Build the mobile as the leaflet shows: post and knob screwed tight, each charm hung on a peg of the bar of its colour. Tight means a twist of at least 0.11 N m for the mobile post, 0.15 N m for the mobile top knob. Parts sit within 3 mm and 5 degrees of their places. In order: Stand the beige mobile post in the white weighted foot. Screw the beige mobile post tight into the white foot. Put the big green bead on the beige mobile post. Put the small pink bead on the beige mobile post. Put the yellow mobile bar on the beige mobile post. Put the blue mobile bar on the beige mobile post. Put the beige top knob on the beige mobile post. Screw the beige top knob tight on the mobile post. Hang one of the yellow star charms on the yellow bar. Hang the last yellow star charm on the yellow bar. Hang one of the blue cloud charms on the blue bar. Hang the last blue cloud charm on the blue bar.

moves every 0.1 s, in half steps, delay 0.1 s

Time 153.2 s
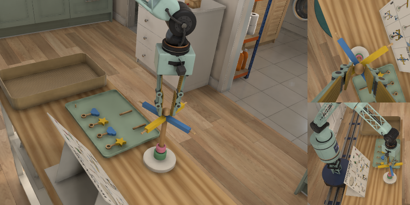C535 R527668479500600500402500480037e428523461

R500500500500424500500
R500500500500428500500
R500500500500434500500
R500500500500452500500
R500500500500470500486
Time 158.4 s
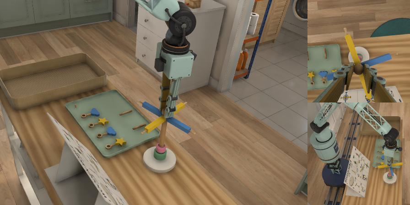C535 R527669479500600500537500407037e428523461

hold
R500500500500482500500
R500500500500458500500
R500500500500438500500
R500500500500428500500
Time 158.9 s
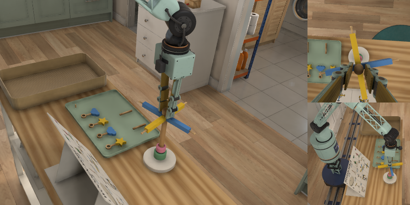C535 R527669479500600500557500418037e428523461

R500500500500424500500
R500500500500422500500
R500500500500422500500
R500500500500422500500
R500500500500422500500
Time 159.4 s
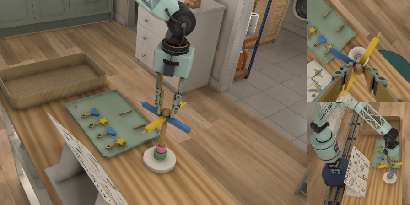C535 R527669479500600500598500479037e428523461

R500500500500422500500
R500500500500424500500
R500500500500424500500
R502500499500422500500
R502500499500422500500
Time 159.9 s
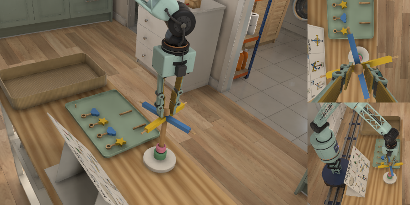C535 R527669479500600500586500552037e428523461

R500500500500422500500
R498500501500422500500
R500500500500424500500
R500500500500424500500
R500500500500422500500
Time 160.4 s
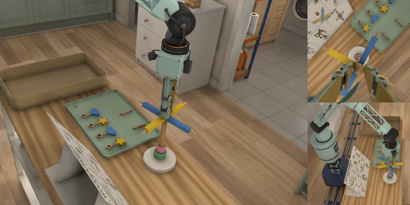C535 R527669479500600500527500596037e428523461

R500500500500422500500
R500500500500422500500
R500500500500422500500
R500500500500424500500
R500500500500424500500
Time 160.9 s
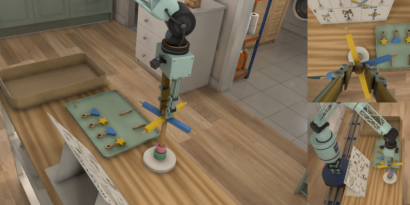C535 R527669479500600500452500588037e428523461

R500500500500422500500
R500500500500422500500
R500500500500422500500
R500500500500422500500
R500500500500424500500
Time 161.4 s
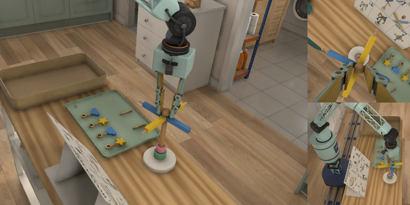C535 R527669479500600500405500531037e428523461

R500500500500424500500
R500500500500422500500
R500500500500422500500
R500500500500424500500
R500500500500426500500
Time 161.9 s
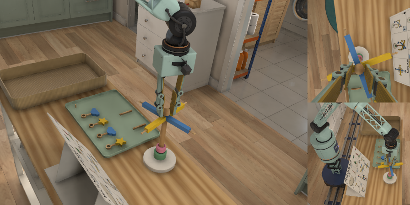C535 R527669479500600500410500457037e428523461

R500500500500430500500
R500500500500444500500
R500500500500462500486
R500500500500478500500
hold
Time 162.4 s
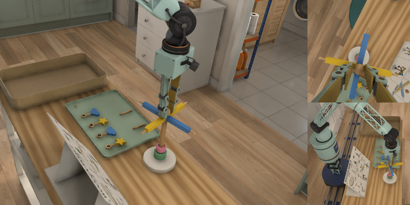C535 R527669479500600500444500417037e428523461

hold
hold
hold
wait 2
R501498502502524499500
R501498502502548499500
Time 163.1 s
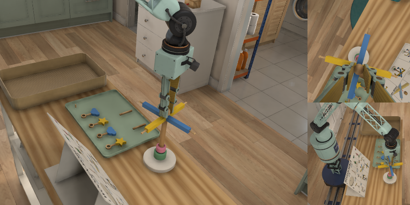C535 R527669479499600500443500418028e429523461

R501500502499564498500
R501500502499574498500
R501500502500578500500
R503500501502580499500
R503500501500580500500
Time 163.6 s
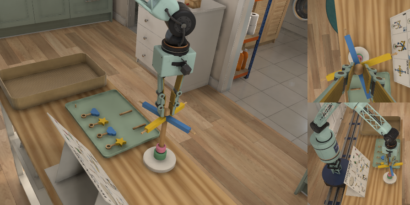C535 R527669479500600500405500470028e428523461

R501500502500580500500
R501500502500580500500
R501500502502578499500
R503500501502578499500
R503500501500580500500
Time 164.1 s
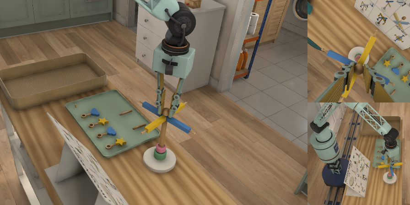C535 R527669479500600500410500544028e428523461

R503500501500580500500
R503500501500580500500
R503500501500580500500
R503500501500578500500
R503500501499578498500
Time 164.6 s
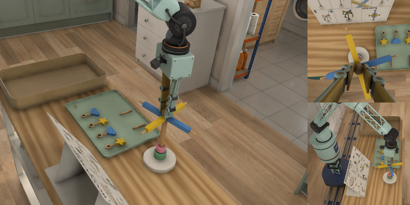C535 R527669479499600500466500594028e429523461

R503500501499580498500
R503500501499580498500
R503500501500578500500
R503500501500578500500
R503500501500580500500
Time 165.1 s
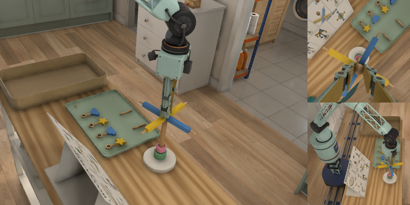C535 R527669479499600500539500592028e428523461

R502500499499580498500
R502500499499578498500
R503500501500578500500
R503500501502578499500
R502500499501578497500
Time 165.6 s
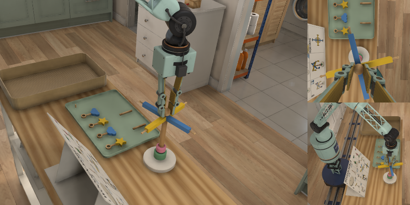C535 R527669479499600500592501539028e429523461

R502500499499580498500
R503500501500580500500
R503500501500578500500
R502500499500578500500
R500500500500578500500
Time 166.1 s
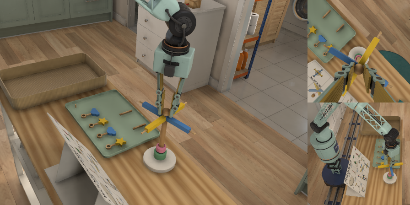C535 R527669479500600500593500465028e428523461

R500500500500576500500
R501500502500574500500
R502500499500568500500
R502500499500552500500
R500500500499536498515
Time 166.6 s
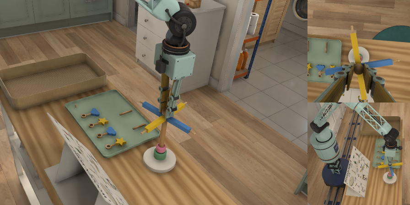C535 R527669479499600500549500413028e429523461

R501500502499518498509
R501498502500506500500
R502500499
R499500498500498500500
R500500500500480500500
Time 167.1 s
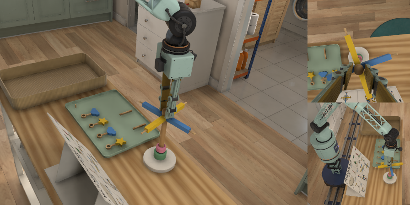C535 R528669479500600500537500407038e428523461

R500500500500458500500
R500500500500440500500
R500500500500428500500
R500500500500422500500
R500500500500422500500
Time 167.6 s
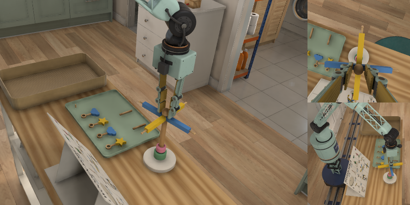C535 R528669479500600500578500438038e428523461

R500500500500422500500
R500500500500422500500
R500500500500422500500
R500500500500424500500
R500500500500424500500
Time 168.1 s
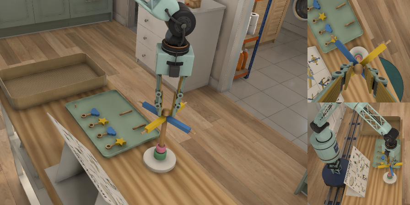C535 R527669479500600500600500509038e428523461

R500500500500422500500
R500500500500422500500
R500500500500422500500
R500500500500422500500
R500500500500424500500
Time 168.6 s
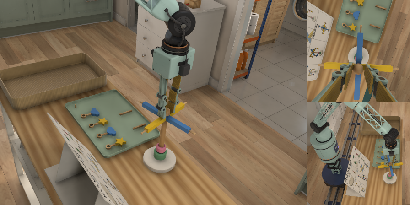C535 R527669479500600500566500576038e428523461

R500500500500424500500
R500500500500422500500
R500500500500422500500
R500500500500424500500
R500500500500424500500
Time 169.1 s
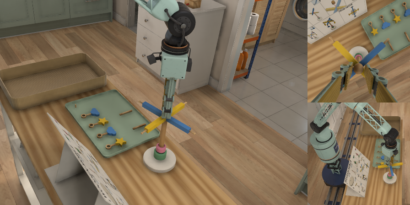C535 R527669479500600500496500600038e428523461

R500500500500422500500
R500500500500422500500
R500500500500422500500
R500498500500422500500
R500500500500424500500
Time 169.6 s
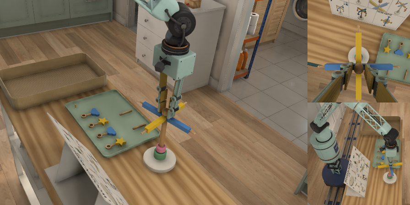C535 R527669479500600501428500569038e428523461

R500500500500424500500
R500500500500422500500
R500500500499422498500
R500500500499422498500
R500500500500424500500
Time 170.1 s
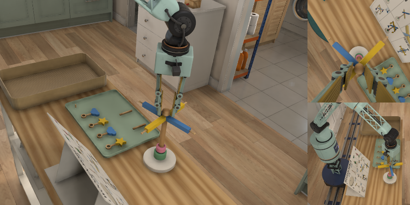C535 R527669479500600500400500501038e428523461

R502500499500424500500
R500500500500422500500
R500500500500426500500
R500500500500430500500
R500500500500444500500
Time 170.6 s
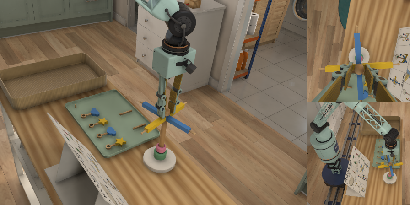C535 R528669479500600500426500433038e428523461

R500500500500462500482
R500500500500478500500
hold
hold
hold
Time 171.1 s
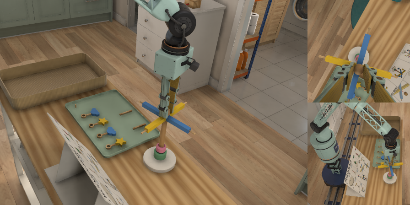C535 R527669479500600500446500416029e428523461

hold
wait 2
R501498502500524500500
R501498502500548500500
R501498502500566500500
R501500502500576500500
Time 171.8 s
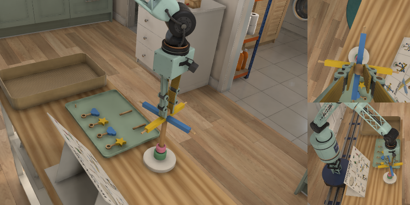C535 R527669479500600500432500427029e428523461

R501500502500580500500
R501498502500580500500
R501498502500580500500
R501498502500580500500
R503500501500580500500
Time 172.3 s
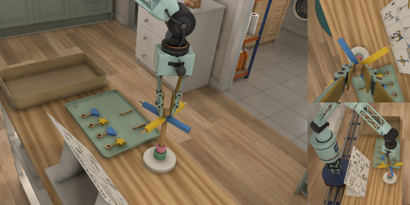C535 R527669479500600500400500493029e428523461

R503498501500580500500
R503498501500580500500
R501500502500580500500
R503500501500580500500
R503498501500580500500
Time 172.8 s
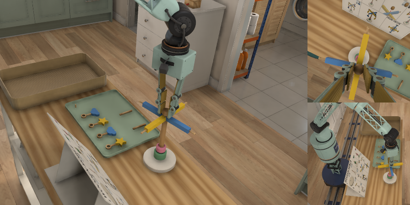C535 R527669479500600500424500564029e428523461

R503498501500580500500
R501500502501580497500
R503500501501582497500
R503498501500582500500
R503500501500580500500
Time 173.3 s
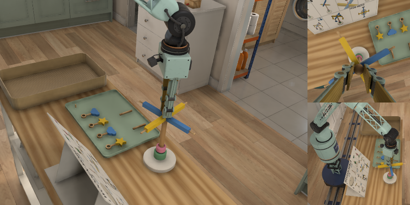C535 R527669479500600500490500599029e428523461

R503500501500580500500
R500500500500582500500
R500500500500580500500
R501500502500578500500
R501500502500572500500
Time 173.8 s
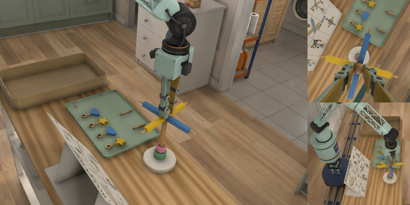C535 R527669479500600500562500579028e429523461

R501500502500564500500
R500500500500556500500
R500500500500550500500
R499500498500542500500
R499500498500534500500
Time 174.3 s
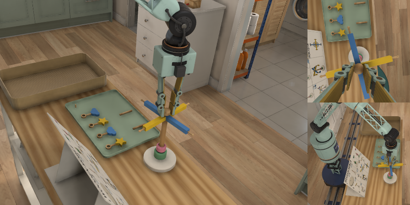C535 R527669479500600500594500533029e428523461

R500500500500520500500
hold
R500500500500502500500
hold
hold
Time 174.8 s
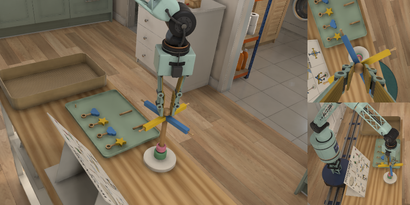C535 R527669479500600500599500517029e428523461

R500500500500504500500
R500500500500510500500
R500500500500512500500
R500500500500510500500
R500500500500512500500
R500500500500516500500
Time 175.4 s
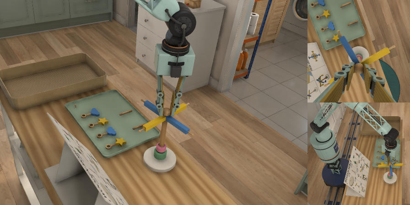C535 R527669479500600500599500510029e428523461

R500500500500516500500
R500500500500514500500
R500500500500512500500
R500500500500512500500
R500500500500510500500
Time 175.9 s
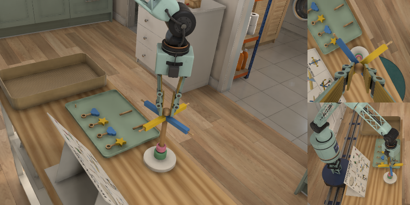C535 R527669479500600500600500497028e428523461

R500500500500508500500
R500500500500506500500
hold
hold
R500500500500508500500
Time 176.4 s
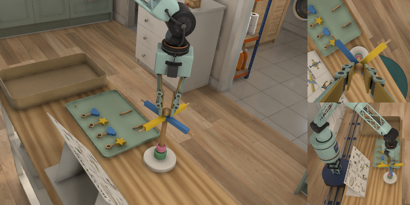C535 R527669479500600500600500492028e428523461

R500500500500514500500
R500500500500514500500
R500500500500512500500
R500500500500516500500
R502500499500518500500
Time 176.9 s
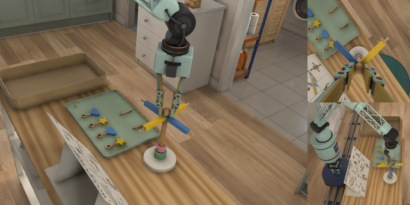C535 R527669479500600500599500485028e428523461

R502500499500518500500
R500500500500518500500
R500500500500516500500
R500500500500512500500
R502500499500510500500
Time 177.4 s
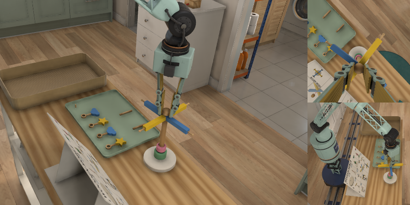C535 R527669479500600500596500471029e428523461

R502500499500510500500
hold
hold
R500500500500508500500
R500500500500512500500
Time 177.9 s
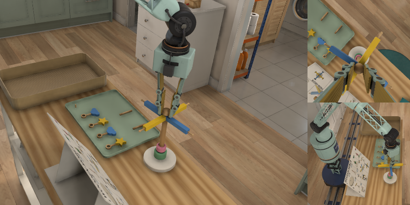C535 R527669479500600500594500466029e428523461

R500500500500512500500
R502500499500510500500
R502500499500512500500
R500500500500516500500
R500500500499518498500
